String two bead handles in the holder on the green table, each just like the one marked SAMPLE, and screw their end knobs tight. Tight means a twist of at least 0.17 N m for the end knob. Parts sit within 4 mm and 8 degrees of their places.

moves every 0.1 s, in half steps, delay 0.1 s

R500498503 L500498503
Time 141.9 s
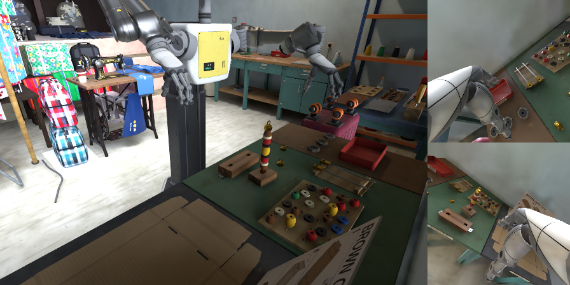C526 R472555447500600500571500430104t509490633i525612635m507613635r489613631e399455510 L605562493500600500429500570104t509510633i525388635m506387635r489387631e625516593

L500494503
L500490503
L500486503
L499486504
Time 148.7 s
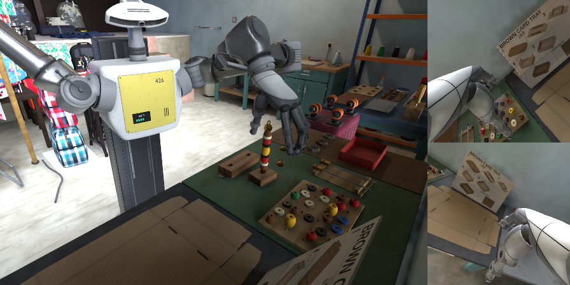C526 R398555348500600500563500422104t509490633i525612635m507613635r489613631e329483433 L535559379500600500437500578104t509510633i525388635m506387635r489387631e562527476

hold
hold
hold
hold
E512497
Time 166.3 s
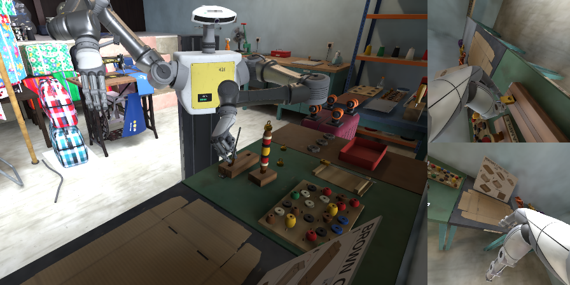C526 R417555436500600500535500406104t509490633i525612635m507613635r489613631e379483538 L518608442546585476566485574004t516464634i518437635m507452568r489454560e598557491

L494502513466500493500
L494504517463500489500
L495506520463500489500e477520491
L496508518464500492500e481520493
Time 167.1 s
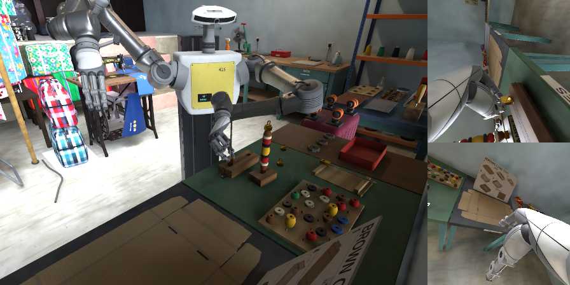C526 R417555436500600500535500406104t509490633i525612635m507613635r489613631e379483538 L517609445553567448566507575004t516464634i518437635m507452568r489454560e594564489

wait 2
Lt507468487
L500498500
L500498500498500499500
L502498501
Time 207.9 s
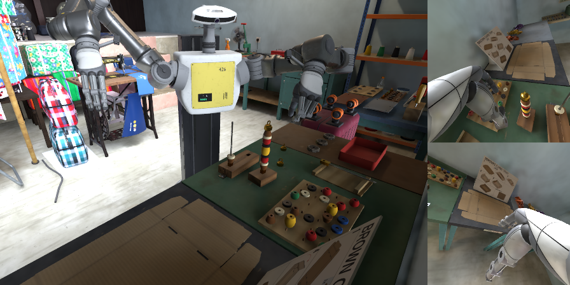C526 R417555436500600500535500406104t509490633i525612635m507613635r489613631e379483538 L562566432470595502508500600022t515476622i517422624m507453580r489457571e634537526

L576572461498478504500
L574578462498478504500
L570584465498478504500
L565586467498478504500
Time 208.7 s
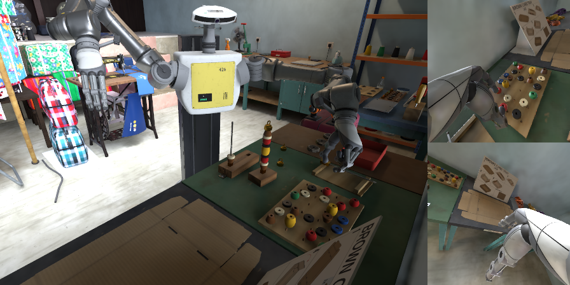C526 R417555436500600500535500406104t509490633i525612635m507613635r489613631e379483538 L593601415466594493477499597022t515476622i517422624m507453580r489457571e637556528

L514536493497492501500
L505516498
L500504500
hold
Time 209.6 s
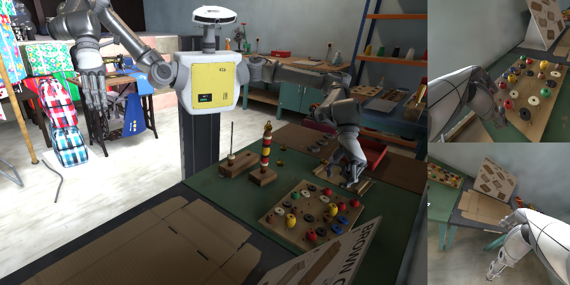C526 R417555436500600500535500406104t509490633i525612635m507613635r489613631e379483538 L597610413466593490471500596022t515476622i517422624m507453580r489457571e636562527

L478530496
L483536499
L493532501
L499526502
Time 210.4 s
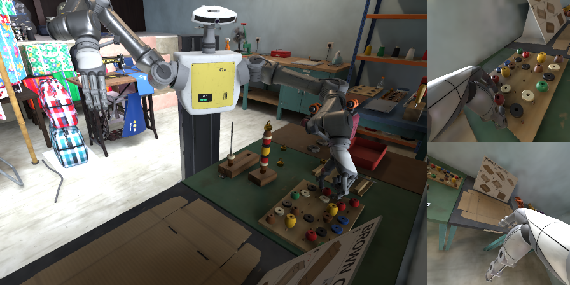C526 R417555436500600500535500406104t509490633i525612635m507613635r489613631e379483538 L592620412466593489470500595022t515476622i517422624m507453580r489457571e634569525

hold
Lt501496500i501504500
Lt501495500i501505500
Lt501495500i501505500
Lt501495500i501505500
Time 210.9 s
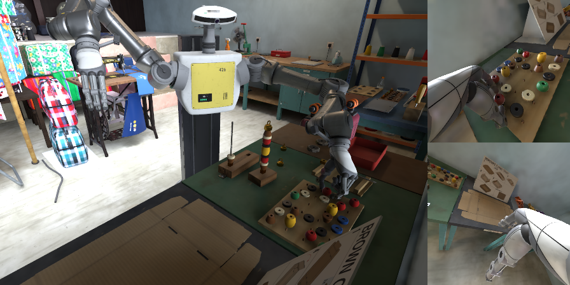C526 R417555436500600500535500406104t509490633i525612635m507613635r489613631e379483538 L592621412466593489470500595018t516473622i518425624m507453580r489457571e634569525

Lt501495500i500505500
Lt500499500i500505500
Lt500501500i500502500
Lt500497499i500503499r500500499
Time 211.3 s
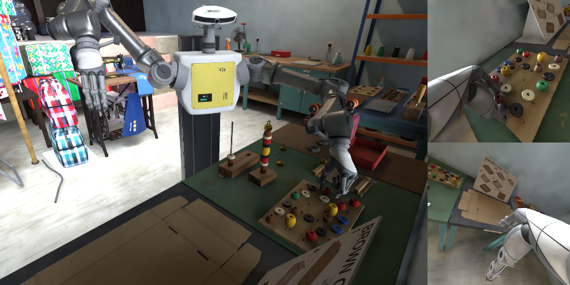C526 R417555436500600500535500406104t509490633i525612635m507613635r489613631e379483538 L592620412466593489470500595012t516470623i518430624m507453580r489457571e634569526

Lt501493498i501505497m500500497r500500497
Lt501491498i501506497
L499492502t501491498m500500496r500500497
L500478500t501491498m500500497r500500497
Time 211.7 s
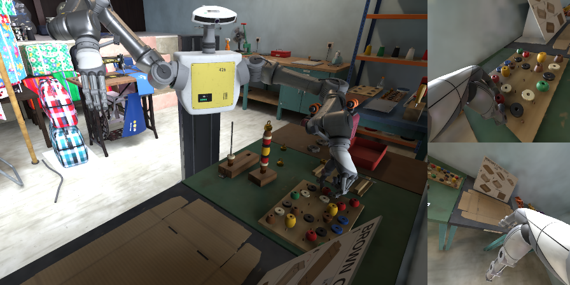C526 R417555436500600500535500406104t509490633i525612635m507613635r489613631e379483538 L592620412466593489470500595012t516470622i518431623m507453578r489457569e634569526

L500464500t501492498m500500497r500500497
L497452501t500493498m500500497r500500497e501470494
L488438501t500494498i501506498m500500497r500499497e500460491
L474420499
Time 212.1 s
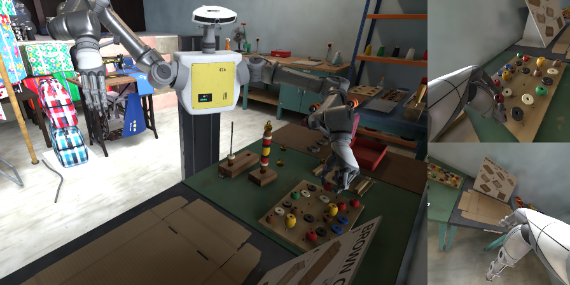C526 R417555436500600500535500406104t509490633i525612635m507613635r489613631e379483538 L592614411466593489470500595010t517469622i518431623m507453574r489457566e634565525

L461408494t500494498m500500497r500499497
L450404494
L440408496t500494498m500500497r500499498
L435410498
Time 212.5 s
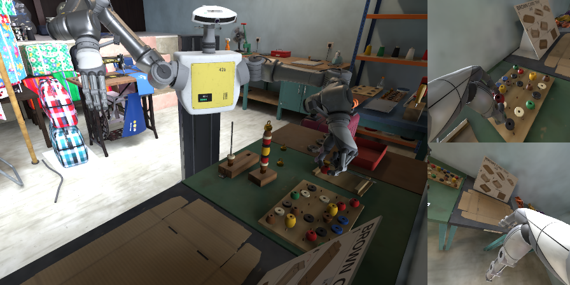C526 R417555436500600500535500406104t509490633i525612635m507613635r489613631e379483538 L585597410466593489470500595010t517469622i518431623m507453570r489455562e633556522

L431412500t500494498m500499498r500499499e473448465
L429416506t500494498r500499499
L426420511t500494498m500499499
L423424518t500494499
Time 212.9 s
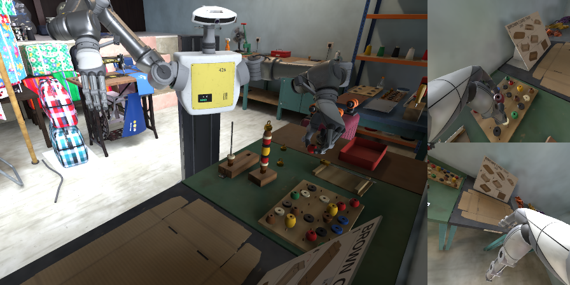C526 R417555436500600500535500406104t509490633i525612635m507613635r489613631e379484538 L573582410466593489470500595011t517469622i518431623m507452568r489454561e628546516

L421428526t500494499
L418434536t500494499
L418444547t500493498
L421454558t500493498
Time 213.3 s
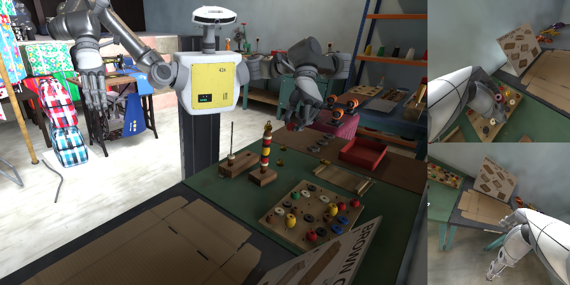C526 R417555436500600500535500406104t509490633i525612635m507613635r489613631e379484538 L554565415466593489470500595011t517469622i518431623m507452568r489454560e623538511

L425468568t500494498e485470490
L431484580t500494498e489476495
L436502587t500494498e495488497
L443520592t500494498e498498499
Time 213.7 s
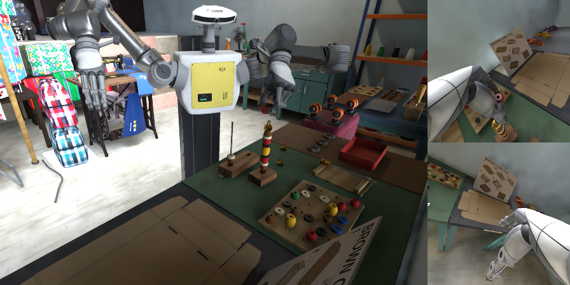C526 R417555435500600500535500406104t509490633i525612635m507613635r489613631e379483538 L540558426466593489470500595011t517469622i518431623m507452568r489454560e620532509

L447532583t500494499
L453542566t500494499
L460544543t500494499
L470534521t500494498
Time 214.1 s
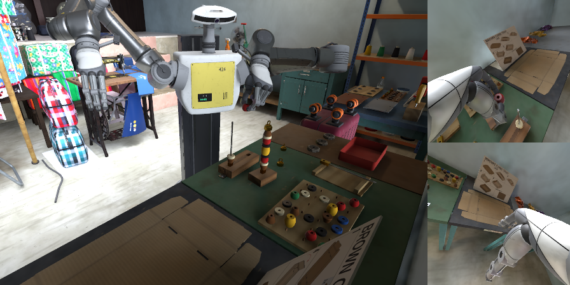C526 R417555436500600500535500406104t509490633i525612635m507613635r489613631e379483538 L528563443466593488470501595011t517469622i518431623m507452568r489454560e619533508

L483518507t500493498
L494506504t500493498
Lt500494498
Lt500494498
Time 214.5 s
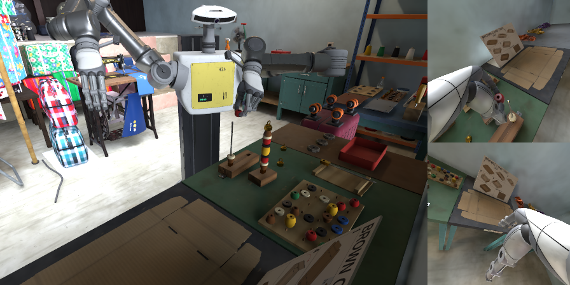C526 R417555435500600500535500406104t509490633i525612635m507613635r489613631e379483538 L522569447466593489470500595011t517469622i518431623m507452568r489454560e616535505

Lt500494498
Lt500494499
Lt499494499
Lt499494499
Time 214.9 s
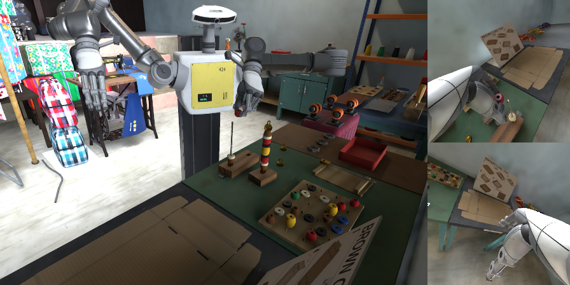C526 R417555436500600500535500406104t509490633i525612635m507613635r489613631e379483538 L522569447466593489470500595011t517469622i518431623m507452568r489454560e616535505

Lt500494498
L497500501t500493498
L491500496t499493498
L482502491t499494498
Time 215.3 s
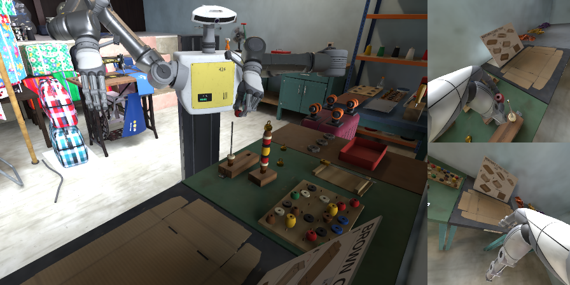C526 R417555436500600500535500406104t509490633i525612635m507613635r489613631e379483538 L522569447466593489470500595011t517469622i518431623m507452568r489454560e616535505

L476508491t499494498
L478512494t499494498
L490514497t499494499
L499510502t499494499
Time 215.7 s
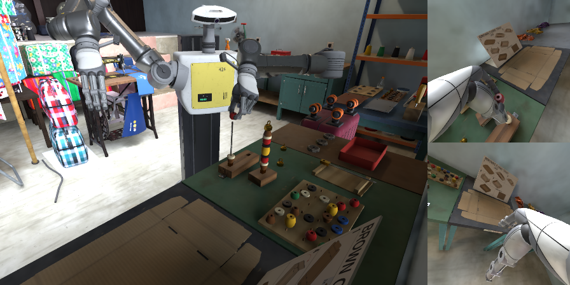C526 R417555436500600500535500406104t509490633i525612635m507613635r489613631e379483538 L518571444466593490470500595011t517469622i518431623m507452568r489454560e612537501

L503504504t499494499
Lt499493498
Lt499493498
Lt499493498
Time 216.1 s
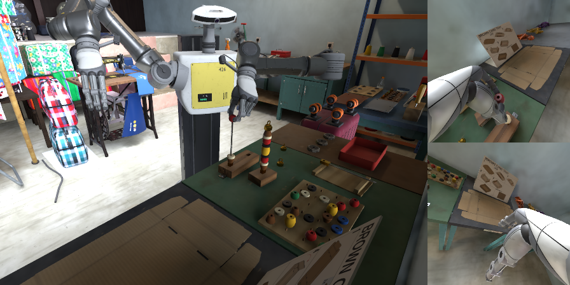C526 R417555436500600500535500406104t509490633i525612635m507613635r489613631e379483538 L518572444466593489470500595011t517469622i518431623m507452568r489454560e612538501

Lt499494498
Lt499494498
Lt499494498
L501500503t499494498
L500504504t499494498
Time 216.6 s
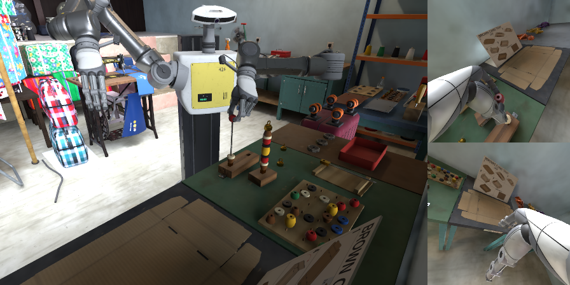C526 R417555436500600500535500406104t509490633i525612635m507613635r489613631e379483538 L518572444466593489470500595011t517469622i518431623m507452568r489454560e612538501

L500506504t499494498
L501512503t499494499
L501518503t499494499
L501532503t499494499
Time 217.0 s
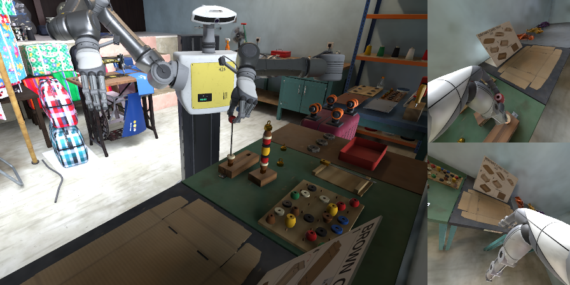C526 R417555436500600500535500406104t509490633i525612635m507613635r489613631e379483538 L517574444466593489470500595011t517469622i518431623m507452568r489454560e612539501

L501550503t499493498e505532498
L501570503t499493498
L503584504t499493498
L503590504t499494498
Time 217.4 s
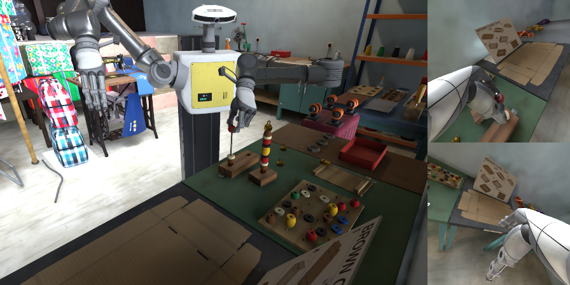C526 R417555436500600500535500406104t509490633i525612635m507613635r489613631e379483538 L517584444466593489470500595011t517469622i518431623m507452568r489454560e613545500

L501586503t499494498
L501570503t499494498e499548502
L501548503t499494498
L501526503t499494498
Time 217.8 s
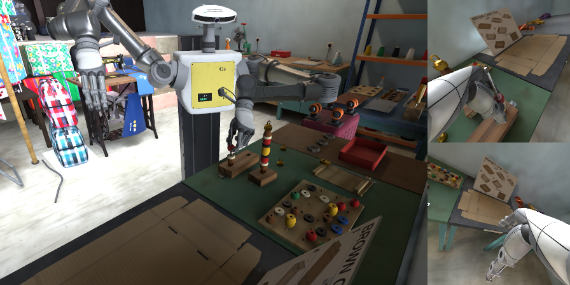C526 R417555435500600500535500406104t509490633i525612635m507613635r489613631e379483538 L517601444466593490470500595011t517469622i518431623m507452568r489454560e613558500

Lt499494499
L501500503t499494499
Lt499494499
Lt499493498
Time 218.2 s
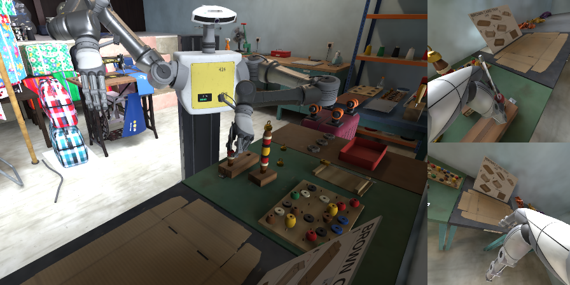C526 R417555436500600500535500406104t509490633i525612635m507613635r489613631e379483538 L517605444466593489470500595011t517469622i518431623m507452568r489454560e613561500

Lt499497499i500503499
Lt500501500i500501500
Li500499500
Lt500501500
Li500499500
Lt500501500i500499500
Lt499505500i499494500m500500501r500500501
Lt499507500i499493500m500501506r500502505
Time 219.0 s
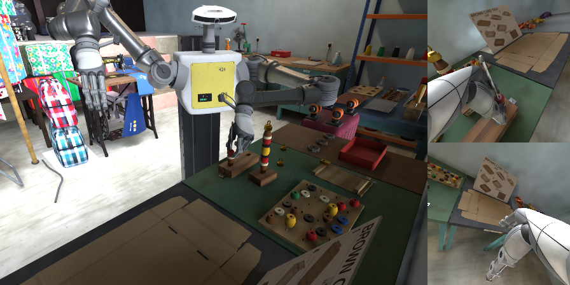C526 R417555436500600500535500406104t509490633i525612635m507613635r489613631e379483538 L518605444466593489470500595014t516471622i518429623m507452568r489454560e613561500

Lt499505500r500501506
Lm500500506r500501506
L507498503m500500507r500501506
L519498507
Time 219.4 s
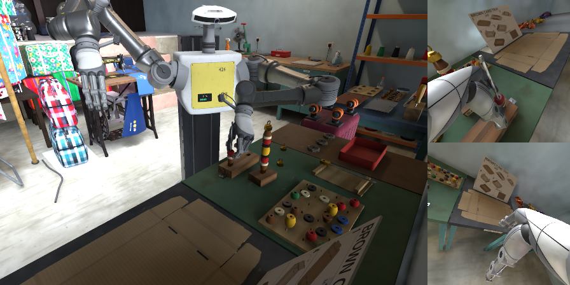C526 R417555436500600500535500406104t509490633i525612635m507613635r489613631e379483538 L518605444466593489470500595023t515476622i517422623m507453574r489455566e613561500

L530496512m500500504r500501503
L539490516500504500500m500500502
L538472523501510498500
L529446532499516497500
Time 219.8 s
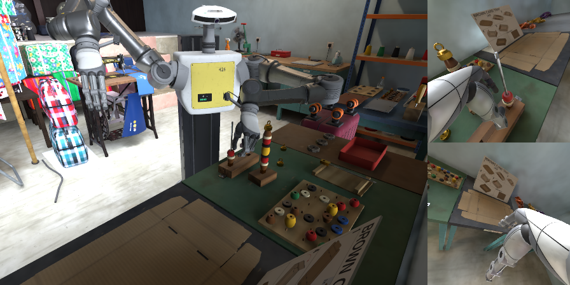C526 R417555436500600500535500406104t509490633i525612635m507613635r489613631e379483538 L524604447466593490472500596023t515476622i517422623m507453580r489456571e618560505

L516418541500522496500e535428530
L506402547500526496500e527410531
L497392547500528496500e523404531
L494392546500528496500e514408531
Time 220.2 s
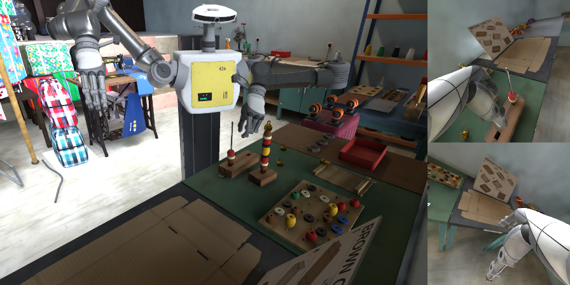C526 R417555436500600500535500406104t509490633i525612635m507613635r489613631e379482538 L527587455467594495487501599023t515477622i517422623m507453580r489456571e625547511

L494390541503530495500
L495388538503530495500
L500398524502526496500
L505420504500520496500
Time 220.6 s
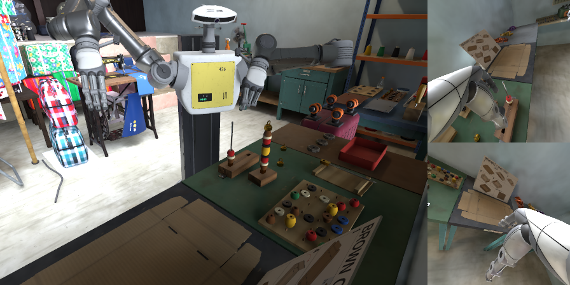C526 R417555436500600500535500406104t509490633i525612635m507613635r489613631e379483538 L526565463470596501508501600023t515477622i517422623m507453580r489456571e627529518

L515450478499518497500
L522482453501518498500
L526500441501518498500
L524504441499518497500
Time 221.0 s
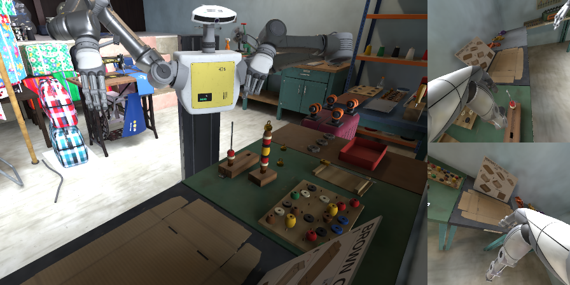C526 R417555436500600500535500406104t509490633i525612635m507613635r489613631e379483538 L529557457473596506521500598023t515477622i517422623m507453580r489456571e627523521

L519494456499514497500
L511482477499510497500
L503478493498506499500
L502486501
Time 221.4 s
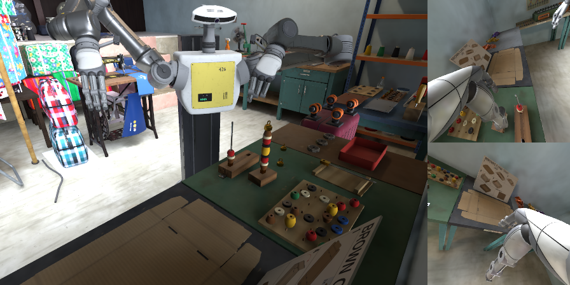C526 R417555435500600500535500406104t509490633i525612635m507613635r489613631e379483538 L532556449475597508530499595023t515477622i517422623m507453580r489456571e626525518

hold
hold
hold
L505498494t500499500i500501500e498498499
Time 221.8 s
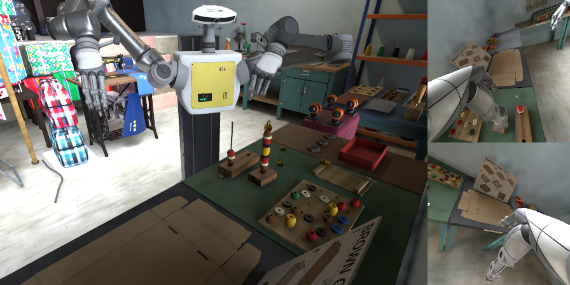C526 R417555436500600500535500406104t509490633i525612635m507613635r489613631e379483538 L532555449475597508531500595023t515477622i517422623m507453580r489456571e625524518

L513500482499500497500t500496499i500504499m500500499r500500499e497500496
L527502462499502497500t500499500i500501500m499500500r500500501e496504494
L538508443498504495500t500496499i500503499m500500499r500500499
L549516426496504494500t500501501i500499501m500500501r500500501
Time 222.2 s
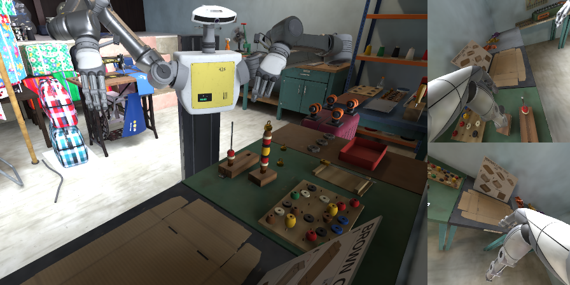C526 R416555436500600500535500406104t509490633i525612635m507613635r489613631e379483538 L535555443477597508532500595020t516474622i517424623m506453580r489457571e625524517

L553524417496504494500
L553534417495506493500
L554540419495506491500
L553548421495504491500
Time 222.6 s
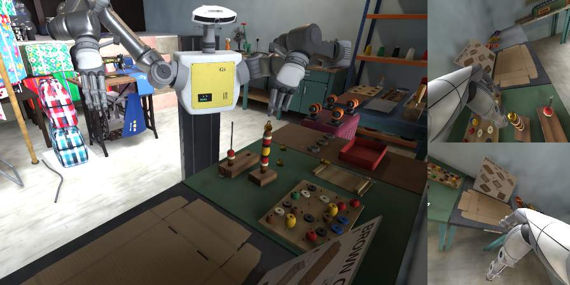C526 R417555435500600500535500406104t509490633i525612635m507613635r489613631e379483538 L546561425482598507536500593020t515475622i517424624m507453580r489456571e622529513

L550552424495504493500e479530470
L549560426495504493500
L548562428493504492500
L544568430495504491500
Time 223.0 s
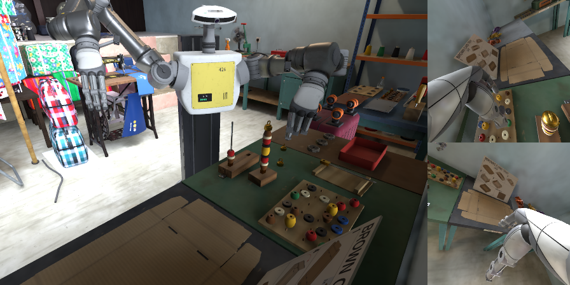C526 R417555436500600500535500406104t509490633i525612635m507613635r489613631e379483538 L555571411486599506539500592021t515475622i517424624m507453581r489456571e618535506

L543570434495504491500
L540572435495506491500
L540576439493506492500
L537580442493504492500
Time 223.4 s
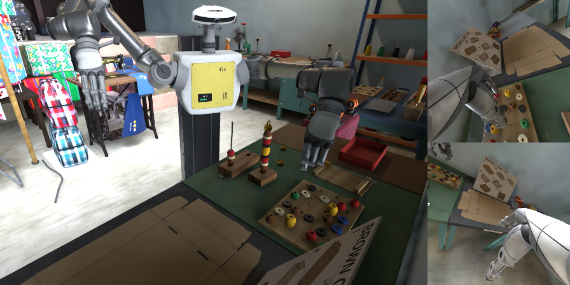C526 R417555436500600500535500406104t509490633i525612635m507613635r489613631e379483538 L565588395493600504543499590021t515475622i517424624m507453581r489456571e611544499

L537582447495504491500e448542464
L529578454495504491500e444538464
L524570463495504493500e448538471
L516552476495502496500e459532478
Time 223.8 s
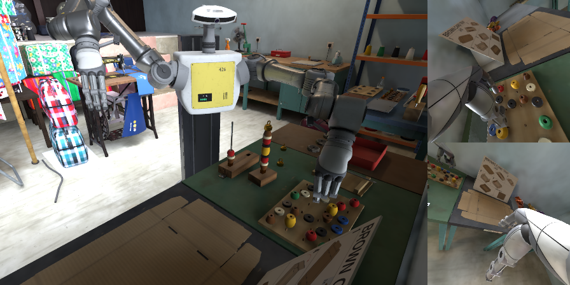C526 R417555435500600500535500406104t509490633i525612635m507613635r489613631e379483538 L572604384498600502546499589021t515475622i517424624m507453581r489456571e601552492

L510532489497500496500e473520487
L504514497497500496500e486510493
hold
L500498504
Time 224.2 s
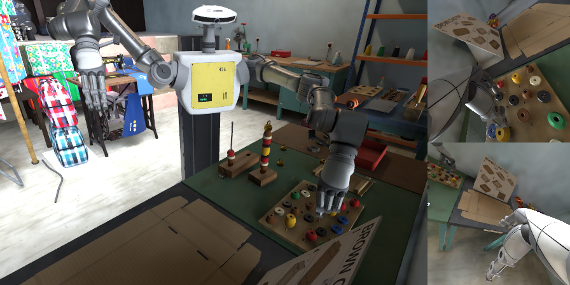C526 R417555436500600500535500406104t509490633i525612635m507613635r489613631e379483538 L574611381500600500547500588021t515475622i517424624m507453581r489456571e596557489

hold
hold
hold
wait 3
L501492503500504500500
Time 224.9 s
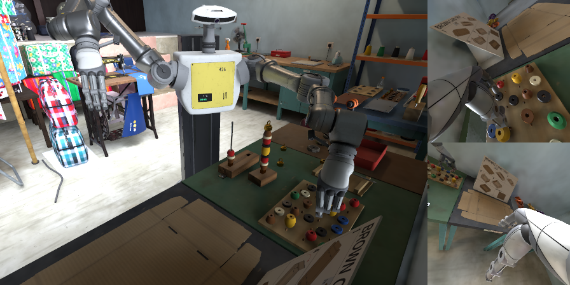C526 R417555436500600500535500406104t509490633i525612635m507613635r489613631e379483538 L574611381500600500547500588021t515475622i517424624m507453581r489456571e596557490

L501484503500508500500
L500472504499514502500
L503466508500518500500
L504474506500516500500
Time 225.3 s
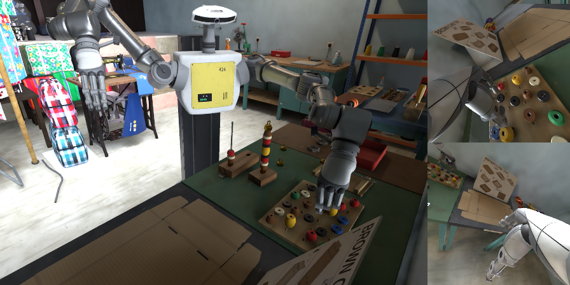C526 R417555435500600500535500406104t509490633i525612635m507613635r489613631e379483538 L574607381499600500553500585021t515475622i517424624m507453581r489456571e595556489

L501492503500514500500
L496512498500516500500
L494524495500518500500
L492520498500514500500
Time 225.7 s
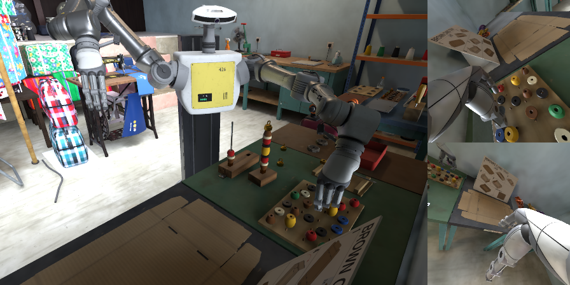C526 R417555436500600500535500406104t509490633i525612635m507613635r489613631e379483538 L574607380500600500563500578021t515475622i517424624m507453581r489456571e589554486

Re500500491 L493510505500508500500e436506481
L500502509e472508493
L502502510e488506497
Le496502500
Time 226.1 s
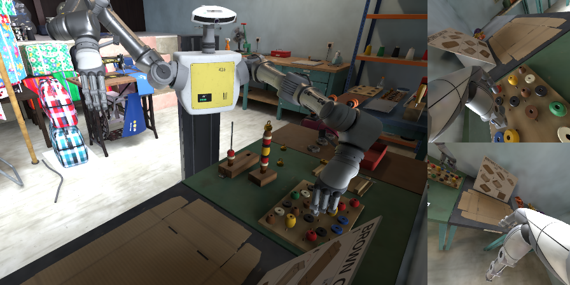C526 R417555436500600500535500406104t509490633i525612635m507613635r489613631e379483538 L573610379499600500567501575021t515475622i517424624m507453581r489456571e576555482

hold
hold
L495500511e535524510
L489508519e571544523
